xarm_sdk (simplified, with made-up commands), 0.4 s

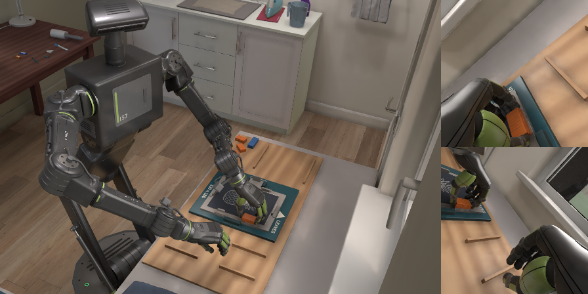R 574 -111 113, 17 25 -95, 53 79 30, 12, tips 15 33 124, 21 60 125, 4 60 125, -12 61 122, -28 62 109. L 536 114 52, 0 1 -100, -97 -26 0, 38, tips 16 -20 124, 21 -73 125, 4 -73 126, -12 -66 121, -28 -68 110. Base. Camera 1180 -881 1181, -51 64 -58, 76 65 5
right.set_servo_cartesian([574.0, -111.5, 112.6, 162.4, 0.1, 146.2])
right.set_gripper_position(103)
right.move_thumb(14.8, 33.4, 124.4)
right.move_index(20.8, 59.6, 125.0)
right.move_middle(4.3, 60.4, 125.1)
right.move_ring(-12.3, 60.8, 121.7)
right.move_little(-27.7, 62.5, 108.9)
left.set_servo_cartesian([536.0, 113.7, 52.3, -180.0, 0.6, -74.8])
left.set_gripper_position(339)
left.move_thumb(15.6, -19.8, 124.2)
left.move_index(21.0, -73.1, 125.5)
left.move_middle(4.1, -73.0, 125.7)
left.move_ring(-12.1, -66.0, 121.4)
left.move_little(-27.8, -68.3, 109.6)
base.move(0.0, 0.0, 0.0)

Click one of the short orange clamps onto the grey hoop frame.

right.set_servo_cartesian([573.8, -111.8, 112.6, 162.5, 0.1, 146.2])
right.set_gripper_position(105)
right.move_thumb(14.4, 33.0, 123.8)
right.move_index(20.8, 59.8, 125.1)
right.move_middle(3.8, 60.8, 125.0)
right.move_ring(-12.4, 60.4, 121.7)
right.move_little(-27.7, 62.9, 108.9)
left.set_servo_cartesian([532.8, 113.8, 42.6, -180.0, 0.6, -74.8])
left.set_gripper_position(207)
left.move_thumb(17.9, -51.7, 114.1)
left.move_index(20.4, -53.6, 120.5)
left.move_middle(4.5, -58.1, 120.8)
left.move_ring(-12.2, -66.8, 121.5)
left.move_little(-27.7, -68.7, 109.6)
base.move(-0.1, -0.1, 0.0)
